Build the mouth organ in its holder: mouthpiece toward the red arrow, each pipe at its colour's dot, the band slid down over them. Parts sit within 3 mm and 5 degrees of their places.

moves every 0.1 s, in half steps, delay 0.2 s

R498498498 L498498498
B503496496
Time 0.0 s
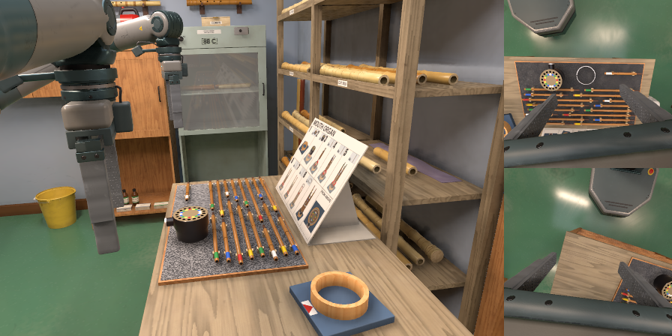C518 R447553360500600500471500596128e442498277 L441543504500600500470500595128e362489533

B510485485
B518471472
B525461463
B527457460
R499500496 B525460462
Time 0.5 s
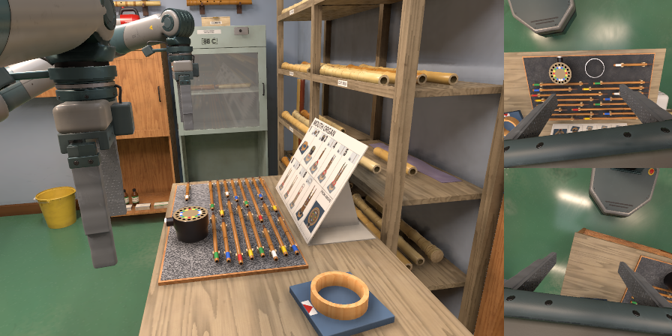C518 R452552348500600499476501597128e443498267 L454544491500600499476501597128e374489527

B519469470
B511484483
hold
hold
hold
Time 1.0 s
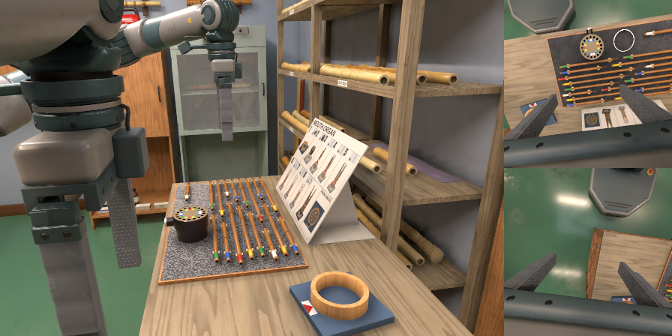C518 R463553319500600501486499599128e445498239 L480543462500600501486499599128e406488505

hold
hold
hold
hold
hold
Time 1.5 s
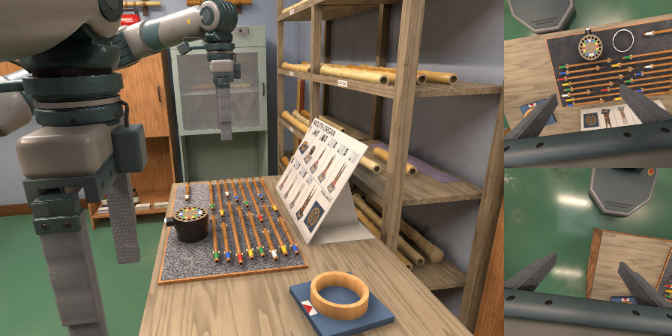C518 R463553321500600500486500599128e444498239 L480543463500600500486500599128e406489505

L488512502500492500500
L480528501500484500500
L466550502500472500500
L456566503500464500500
L448576505500458500500
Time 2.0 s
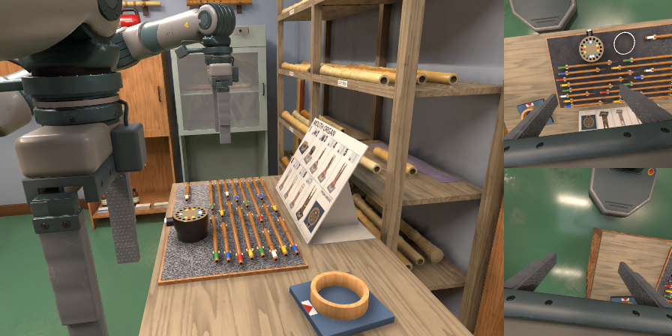C518 R463553321500600500486500599128e445498239 L478546464500600500480500598128e405489506

L448578505500456500500
L446578505500454500500e466530530
L448580505500454500500e466528528
L446580505500456500500
L446582505500458500500
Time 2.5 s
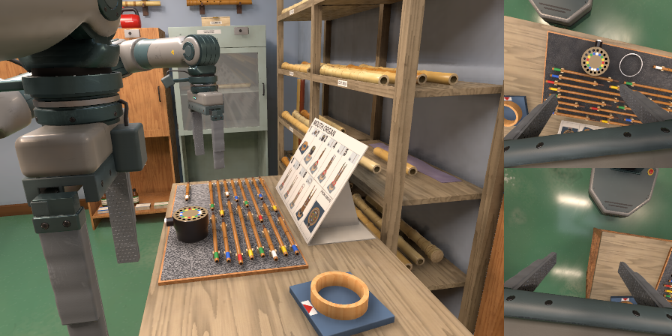C518 R463553321500600500486500599128e445498239 L467563465500600500450500587128e399496513

L444586505498462500500
L446588505498466498500
L454580504500478500500
L464564502500490500500e484526513
L478536500
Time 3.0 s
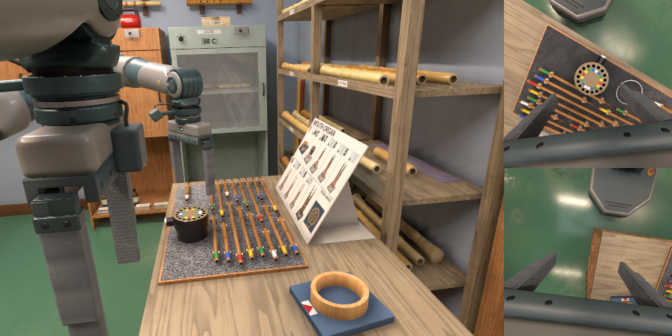C518 R463553321500600500486500599128e445498239 L456582466500600500427500569128e391504519

L489516498
L496502499500500500500
hold
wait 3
L498496498
hold
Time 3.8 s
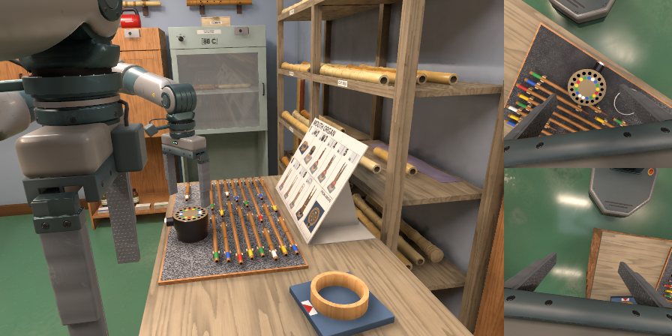C518 R463553321500600500486500599128e445498239 L453588467500600500426500567128e389508521

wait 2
L499514496500500500490
L499530496
L501548496
L501556496
L500560498
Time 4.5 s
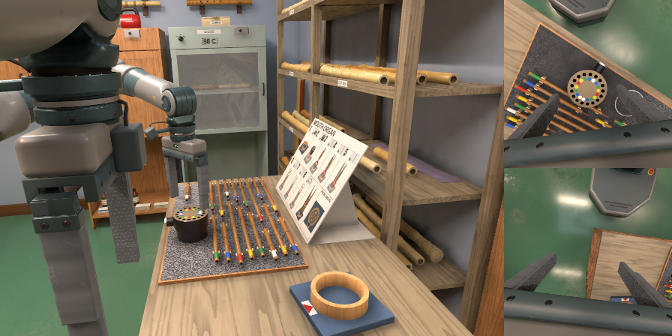C518 R463553321500600500486500599128e445498239 L453592466500600500426500567118e389509521

L498558498
L498550498e513514496
L498540498e512510496
L500524498
hold
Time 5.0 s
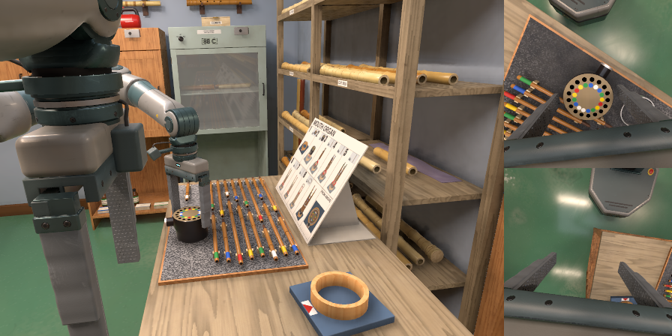C518 R463553321500600500486500599128e445498239 L453604466500600500426500567118e392514521

L498502500
hold
hold
hold
L500498498500500500460
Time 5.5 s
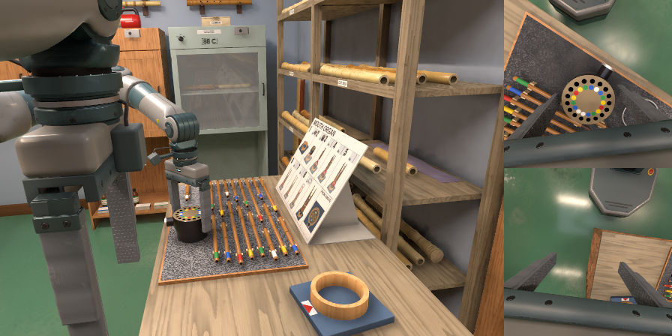C518 R463553321500600500486500599128e445498239 L453606466500600500426500567118e392514520

L500498498500500500460
L498498498500500500460
L498498500500500500490
L498484500500500500490
L498462500500500500490
L505434493
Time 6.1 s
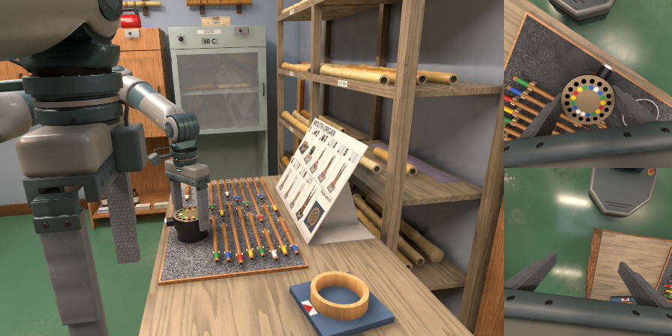C518 R463553321500600500486500599128e445498239 L453606466500600500426500567095e392514520

L515414483
L537418466500498500500
L568442442500496500500
R500500498 L589472425500494500500e605470436
L601490414502492500500e619476422
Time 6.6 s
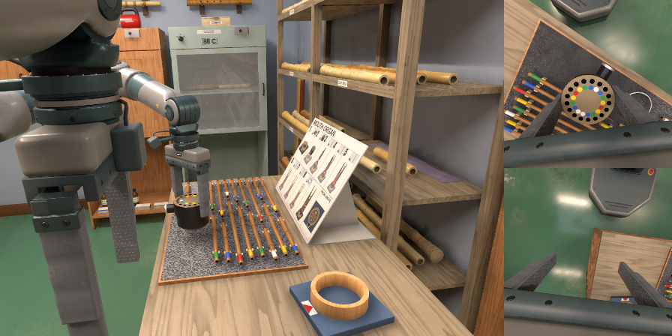C518 R462553321500600500486500599128e445498239 L455594464500600500425500567095e393510519

L603496412502492498500e614482416
L603496410500494498500
L603496412500494498500
L603496412500494498500
L603498414500492498500
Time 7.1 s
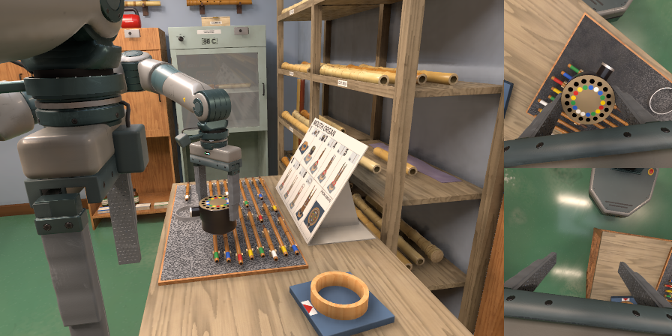C518 R463553321500600500486500599128e445498239 L476591446499600501422499563095e416505503

L603498414
L605498414499494496500
L605496414499494496500e580516381
L605496412499492496500e573514375
L603496414500492498500
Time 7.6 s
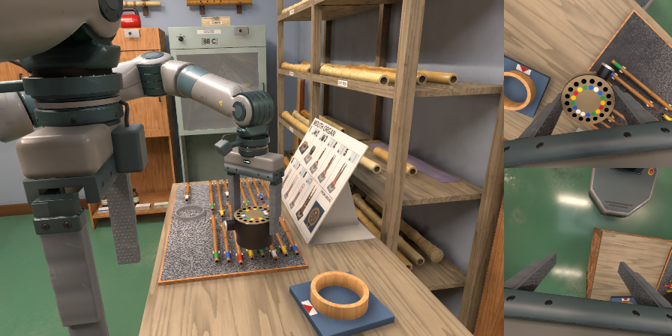C518 R463553321500600500486500599128e445498239 L499591427499600500419499559095e436507482

L603496414
L602498418502494498500
L593498424501494496500
L573500441
L555498454
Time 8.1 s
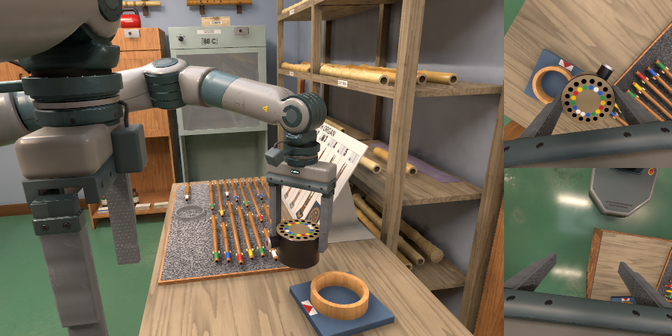C518 R463553321500600500486500599128e444498239 L522591408498600500416499555095e450511452

L547500466
L540504469500500498500
L529518477
L516528485
L504522497
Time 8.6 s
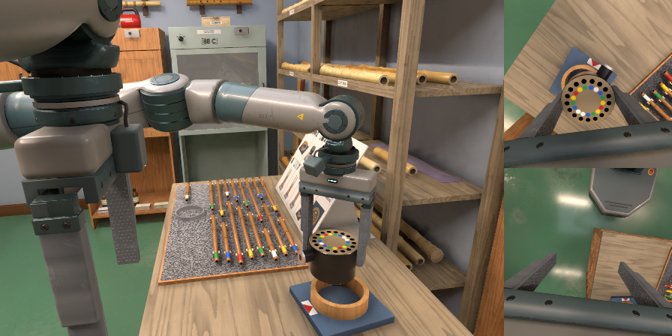C518 R463553321500600500486500599128e445498239 L535591397499600500415500553095e455519425

hold
hold
hold
hold
hold
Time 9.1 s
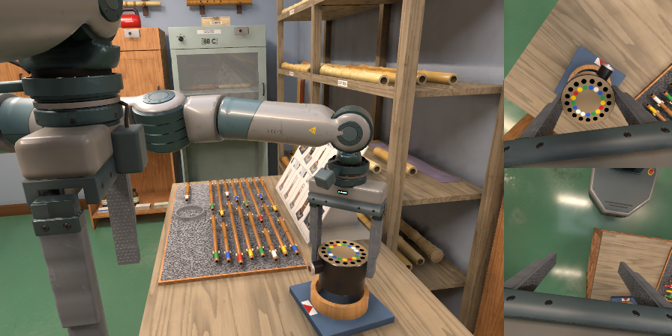C518 R463553321500600500486500599128e445498239 L538595395500600500415500553095e454525413

hold
L490506504
L488516504
L487524504
L488526504
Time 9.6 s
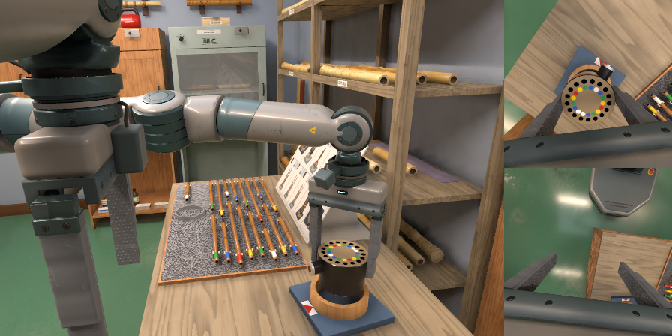C518 R463553321500600500486500599128e445498239 L538595395500600500415500553095e454525413

L490526502
L492526501
L492524501
L492524503
hold
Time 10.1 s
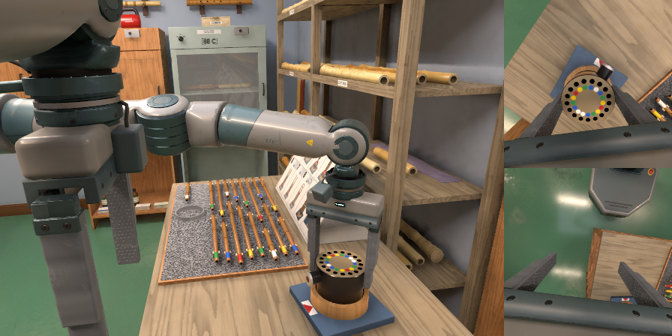C518 R463553321500600500486500599128e445498239 L538602395500600500415500553095e455527416

hold
L494500501
hold
hold
hold
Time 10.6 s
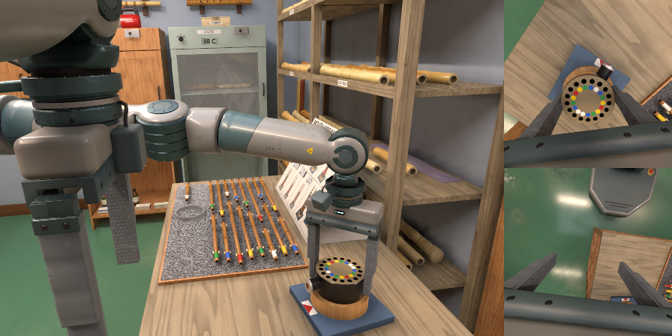C518 R463553321500600500486500599128e445498239 L538605395500600500415500553095e455530415

hold
L492500501500500500519
hold
hold
hold
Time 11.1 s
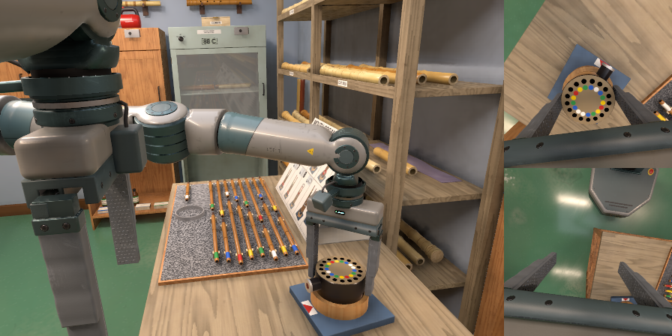C518 R463553321500600500486500599128e445498239 L538605395500600500415500553113e454530414

L492490503
L492480503
L492462501
L490438502
L490426504
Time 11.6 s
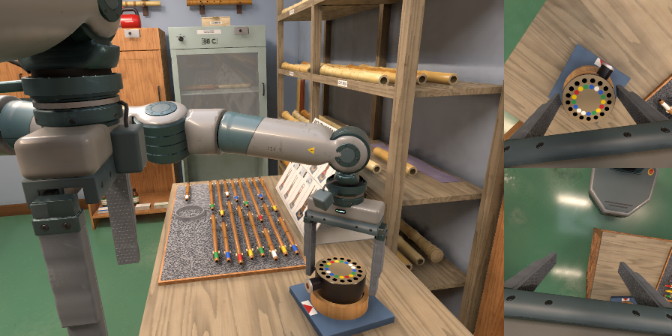C518 R463553321500600500486500599128e445498239 L538604395500600500415500553114e454530413

L490426504
L490444502
L492468501
hold
hold
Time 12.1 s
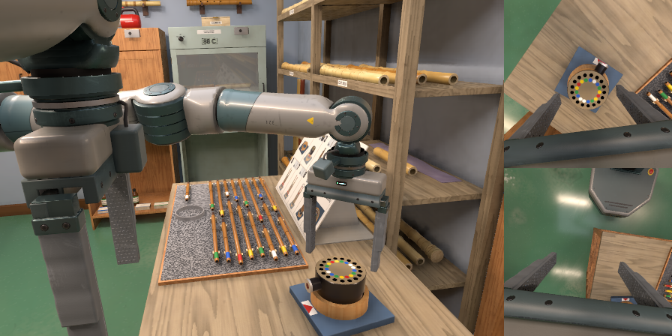C518 R463553321500600500486500599128e445498239 L538590395500600500415500553114e455522416

hold
hold
hold
L483500517502492498460
L469502533504484497460
L453504558506474497460
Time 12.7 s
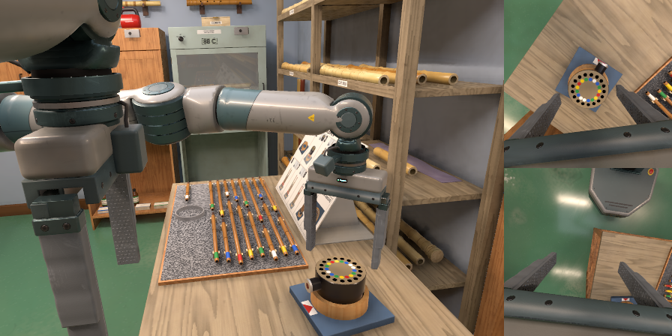C518 R463553321500600500486500599128e445498239 L538590395500600500415500553108e455521415

L441506571508466499460
L434510580508460499462
L432512582510456498500e475470605
L431516584510456498500e475472593
L433518584510456498500
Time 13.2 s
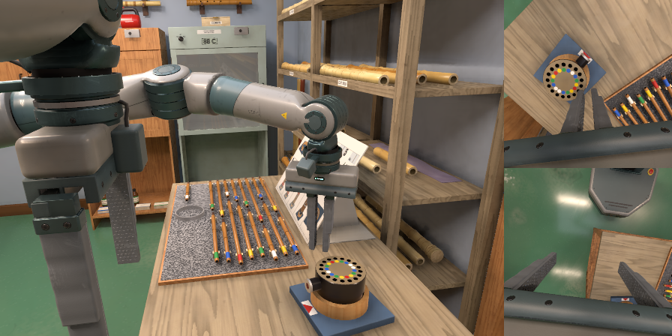C518 R463553321500600500486500599128e445498239 L528592408501600506406499533015e453514441

L431522584510456498500
L433524584510458498500
L434532582510460500500
L441540573508462501500
L460548551506474499500
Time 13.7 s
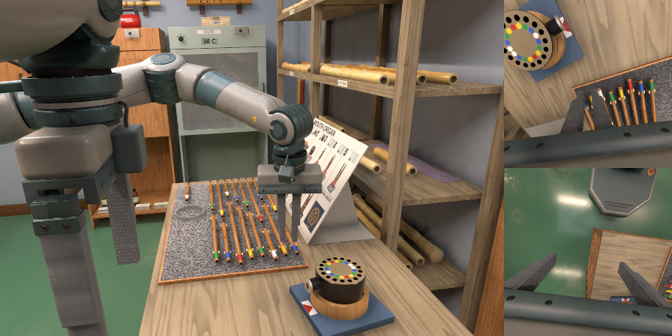C518 R463553321500600500486500599128e444498239 L514597426500599514400500501015e446508461

L478550526502486500500
L491536510
hold
hold
hold
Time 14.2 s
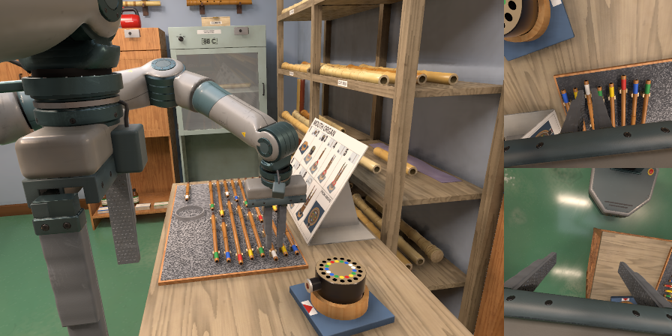C518 R463553321500600500486500599128e445498239 L508606434498598517401500486015e444511469

L498510498
L500522498
L500532498
L500532500
L498530500
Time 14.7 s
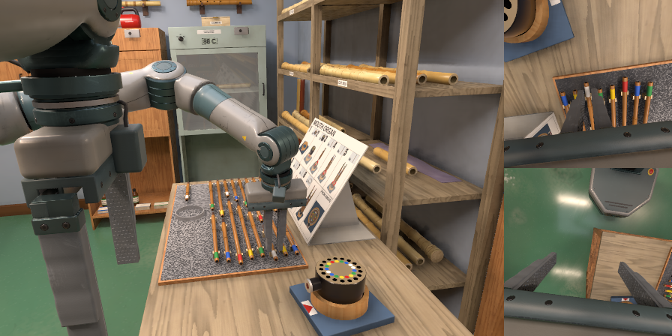C518 R463553321500600500486500599128e445498239 L508609434498599517401500486015e444512469

L498524502
L498514500
L498506500
hold
hold
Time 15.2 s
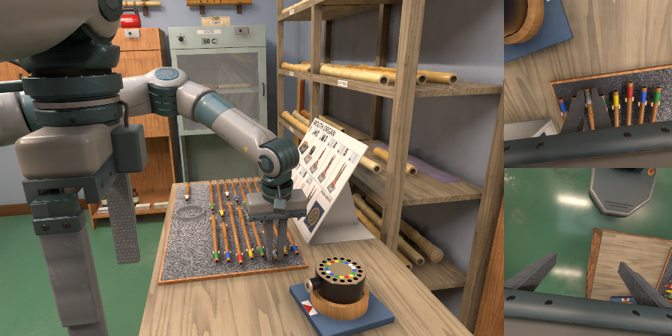C518 R463553321500600500486500599128e445498239 L508614434498598517401500486015e445516468

L498498500500500500485
hold
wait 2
L498494500
L498476500
L501452496494500499500
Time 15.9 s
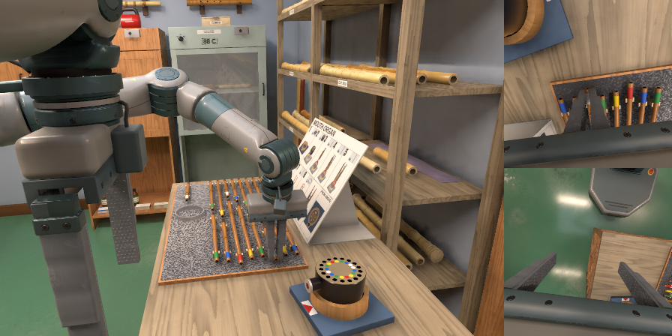C518 R463553321500600500486500599128e445498239 L508614433498598517401500486009e445516468

L512426486483500497500e485468519
L522412476468498493500e483474529
L529406467460498492500e479482534
L532408462456498491500e478492536
L534408462454498491500e481498532
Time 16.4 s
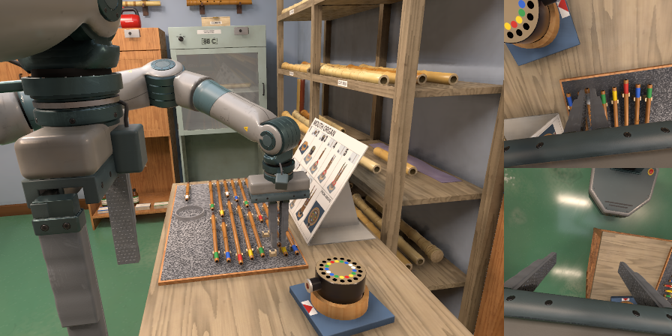C518 R463553321500600500486500599128e445498239 L511602430500600506401501485009e443511471

L534412462454498491500
L534414462454498491500
L532416462454498489500
L534416462454498489500
L535418464454498489500
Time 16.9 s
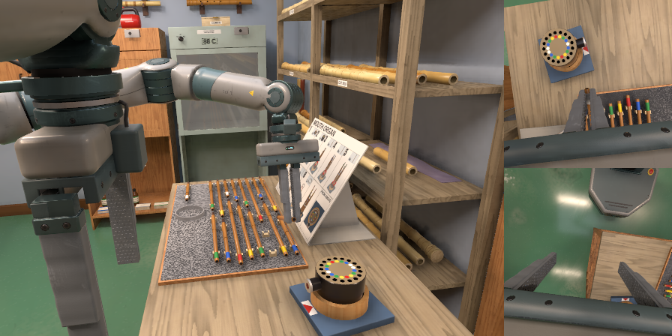C518 R463553321500600500486500599128e444498239 L518583422506596473401501484009e439510478

L533422464454498491500
L533424464454498491500
L532428462454498491500
L533434464454498489500
L535442464454498489500
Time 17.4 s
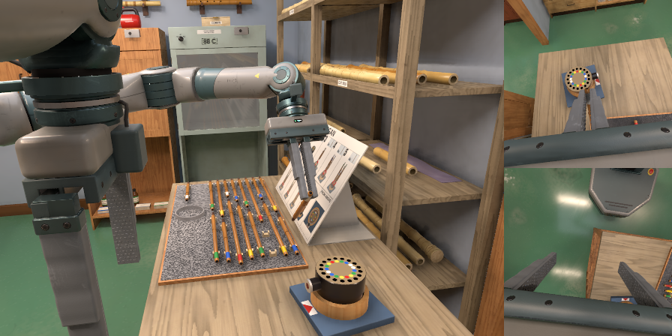C518 R463553321500600500486500599128e444498239 L526566414512581442402502482009e437515482

L533450466454498489500
L533458466454498491500
L533462466454498491500
L533470466454498489500
L533476468454496489500
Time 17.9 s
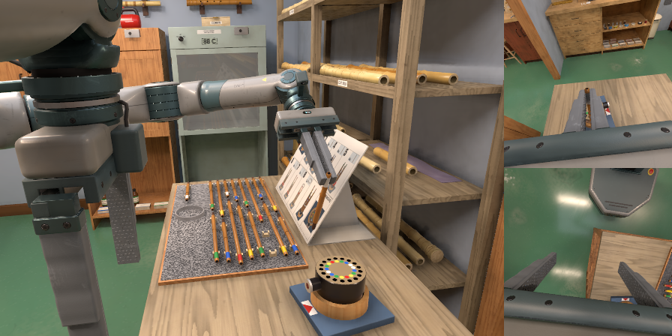C518 R463553321500600500486500599128e444498239 L534555406517556419402501480009e439524481

L532484470454496489500
L532488472456496491500
L534494470465498494500
L537500466475498496500
L530510471
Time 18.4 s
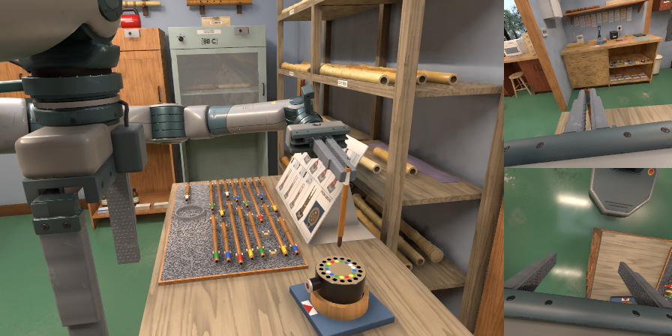C518 R463553321500600500486500599128e444498239 L541551400522525406403501478009e441537475

L519516479
L507514491
hold
hold
L496498499
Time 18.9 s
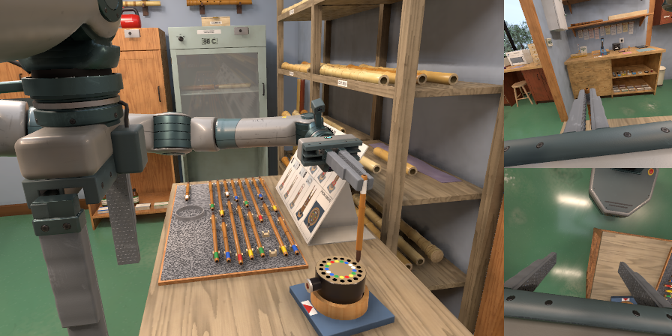C518 R463553321500600500486500599128e445498239 L547554395523517404403500477009e446542464

hold
hold
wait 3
L494498501
hold
hold
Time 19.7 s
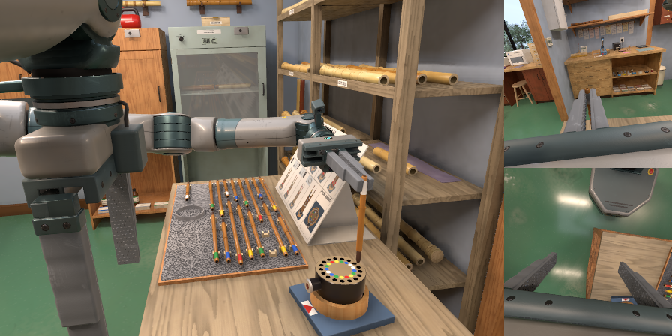C518 R463553321500600500486500599128e444498239 L547554395523518404403500477009e446542464

hold
L498502500
L500508500
L498512498
L498514498
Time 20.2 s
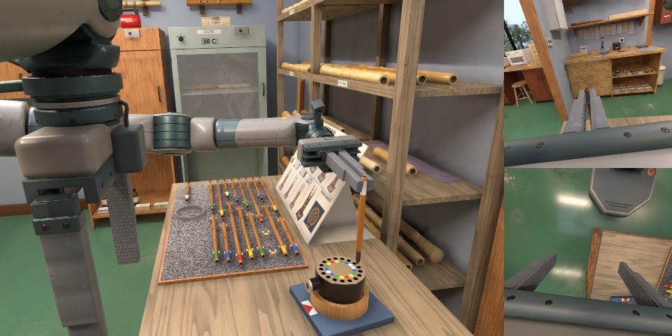C518 R463553321500600500486500599128e444498239 L547554395523518404403500477009e446542464

L496514501
L496512503
hold
hold
hold
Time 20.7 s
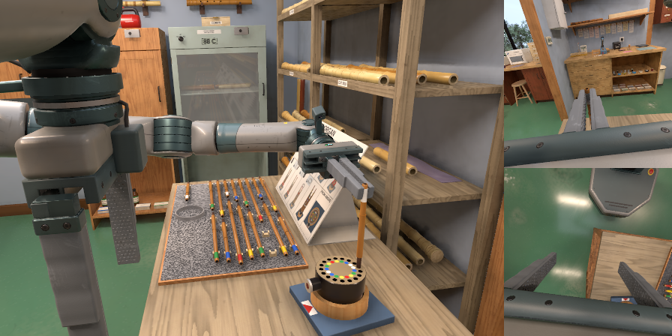C518 R463553321500600500486500599128e444498239 L547558395523518404403500477009e446544462

L494510499
L494520499
L496530501
L496528501
L496520501
hold
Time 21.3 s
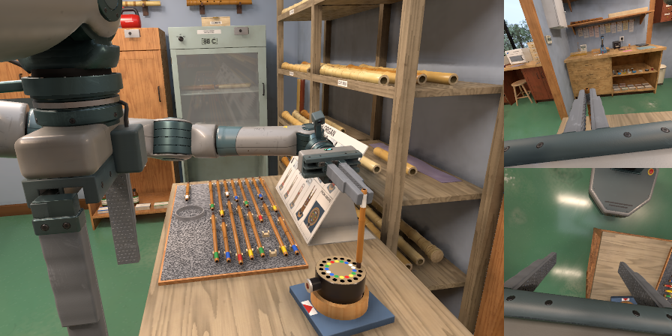C518 R463553321500600500486500599128e444498239 L547561395523518404403500477009e446545461

hold
hold
L496500501500500500510
L496500499500500500508
hold
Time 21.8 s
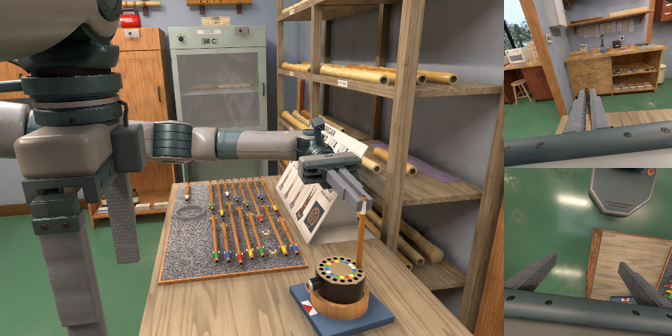C518 R463553321500600500486500599128e444498239 L547564395523517404403500477010e446547460

hold
L493484505
L492464511
L483452531506500499500
L467458558514502502500e480456560
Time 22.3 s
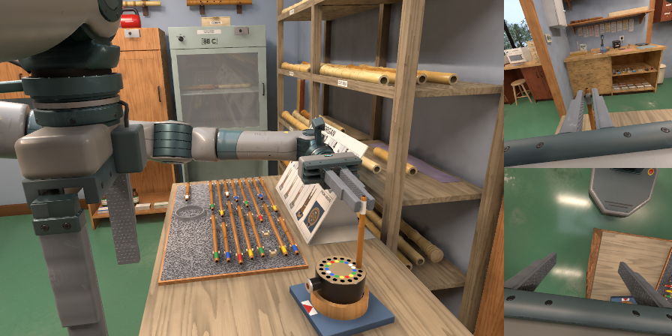C518 R463553321500600500486500599128e444498239 L547563395523517404403500477017e446547460

L448480588527502504500e468456586
L435502608534502507500e457452596
L428518617540502508500
L427526622540502510500
L425530622542502509500
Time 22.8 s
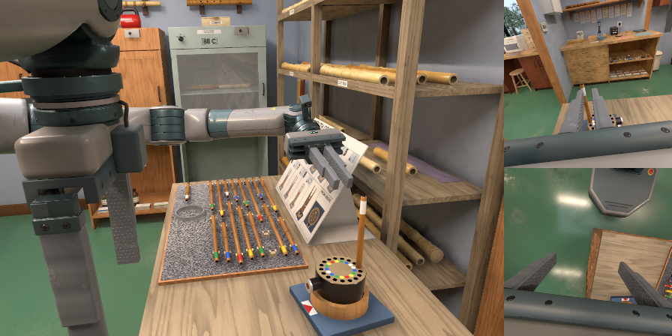C518 R463553321500600500486500599128e444498239 L539558411522533408403501478017e440539476

L425532624542502509500
L427530623542504509500
L427532623542504509500
L427534623542504509500
L427536623542502509500
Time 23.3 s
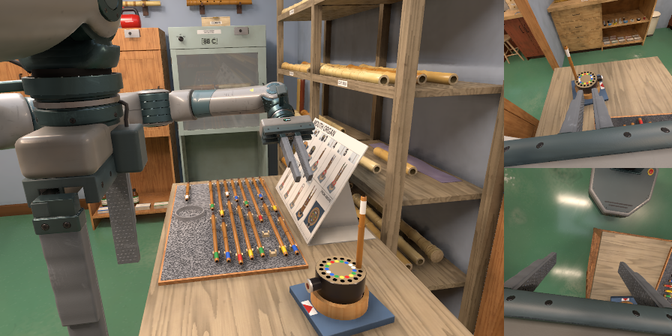C518 R463553321500600500486500599128e444498239 L524565437518560422402502479017e428529495

L427538623542502509500e456462540
L427538623542502509500e456466538
L429538623542502509500
L429538623542502509500
L429542623542502509500
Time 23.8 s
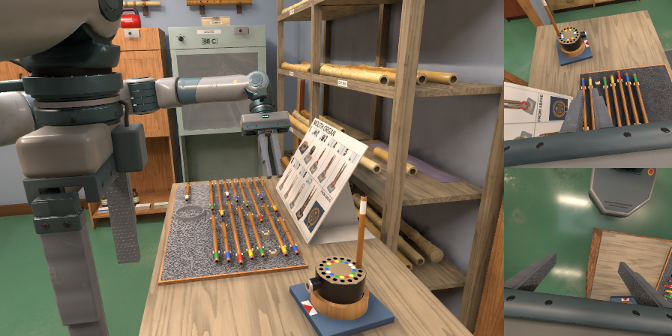C518 R463553321500600500486500599128e445498239 L509573464513582444402502481017e416522506

L429542623542502509500
L429544621542502509500
L429542623540502508500
L431542621540502508500e459492523
L431546621540502508500
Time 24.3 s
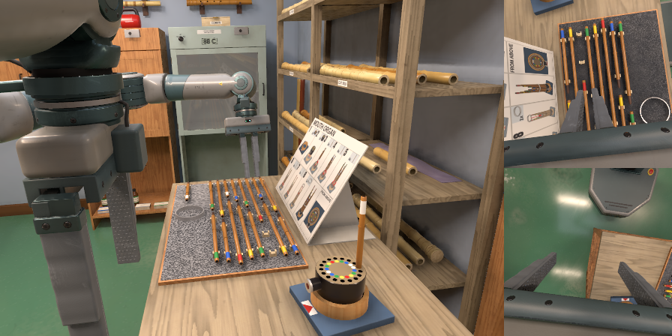C518 R463553321500600500486500599128e445498239 L495583491507596472401502483017e406519514

L431546621542502509500
L431544621542502509500
L432546617540502508500
L435552612536502508500
L450556587529502505500
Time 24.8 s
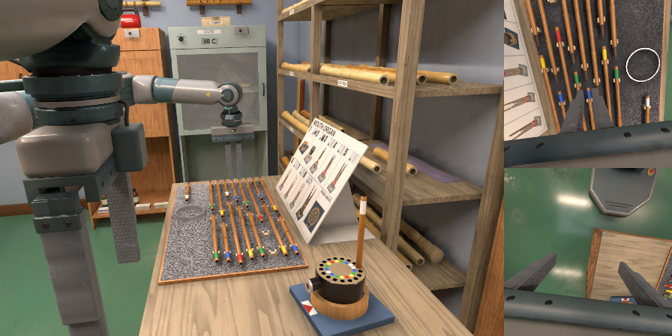C518 R463553321500600500486500599128e445498239 L480593518501600501401501485017e395518519

L470558554519502505500
L485548523
L495528505
hold
hold
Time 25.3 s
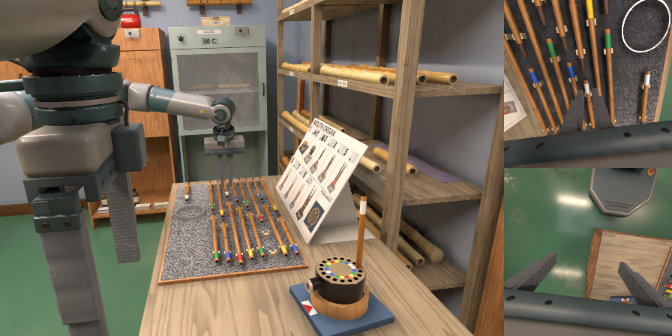C518 R463553321500600500486500599128e445498239 L473605533497599517401500486017e390522522

hold
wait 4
L501496496
hold
hold
hold
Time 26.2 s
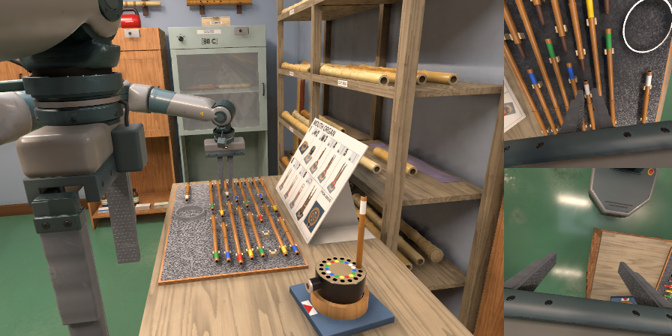C518 R463553321500600500486500599128e445498239 L473606532498598517401500486017e390523522

hold
L498510498500500498497
L498520498e508502497
L498530498
L500530498
L498528498
